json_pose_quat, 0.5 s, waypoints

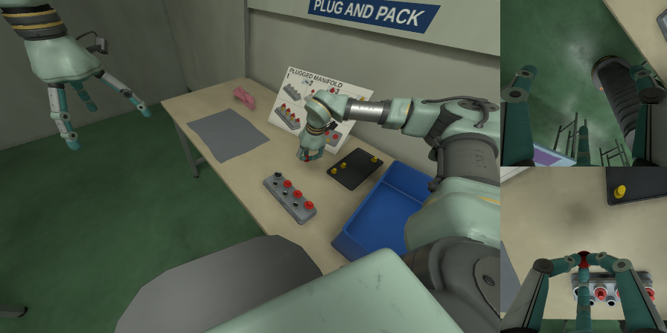R 486 -408 111, 12 -15 -98, -92 35 -17, 10, tips 0 -13 146, 12 6 146, -11 6 145. L 520 154 385, 0 0 -100, 0 -100 0, 142, tips 0 82 147, 71 -41 147, -71 -41 147. Base. Head -20 48. Camera 100 -29 602, 63 -23 -75, -34 -94 0
{"right": {"position": [0.486, -0.408, 0.111], "rotation": [0.008, -0.562, 0.821, -0.095], "gripper": 0.010, "thumb": [0.000, -0.013, 0.146], "index": [0.012, 0.006, 0.146], "middle": [-0.011, 0.006, 0.145]}, "left": {"position": [0.520, 0.154, 0.385], "rotation": [0.000, 1.000, 0.000, -0.001], "gripper": 0.142, "thumb": [0.000, 0.082, 0.147], "index": [0.071, -0.041, 0.147], "middle": [-0.071, -0.041, 0.147]}, "base": [0.000, 0.000, 0.000], "head": [-0.348, 0.838]}

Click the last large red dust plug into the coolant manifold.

{"right": {"position": [0.484, -0.296, 0.111], "rotation": [0.008, -0.563, 0.823, -0.075], "gripper": 0.000, "thumb": [0.000, -0.007, 0.143], "index": [0.003, 0.002, 0.141], "middle": [-0.003, 0.002, 0.141]}, "left": {"rotation": [0.001, 1.000, 0.000, 0.000]}, "head": [-0.343, 0.839]}
